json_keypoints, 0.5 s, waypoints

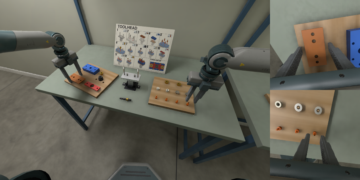R 485 -288 925, -1 0 -100, -24 -97 0, 30. L 676 431 890, -1 0 -100, 88 -47 -1, 76. Base. Head 2 49. Camera 134 3 1401, 65 2 -76, 3 -100 0
{"right": {"points": [485.4, -288.7, 1045.3, 490.7, -264.1, 925.4, 478.8, -312.8, 925.3]}, "left": {"points": [676.8, 431.4, 1010.5, 718.2, 409.0, 890.1, 633.4, 453.8, 890.8]}, "base": [0.0, 0.0, 0.000], "head": [0.033, 0.855]}

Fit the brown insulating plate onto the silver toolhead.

{"right": {"points": [485.3, -289.0, 1045.1, 490.6, -264.3, 925.2, 478.6, -313.0, 925.1]}, "left": {"points": [675.8, 429.7, 1007.7, 717.4, 407.4, 887.4, 632.6, 452.1, 887.9]}}
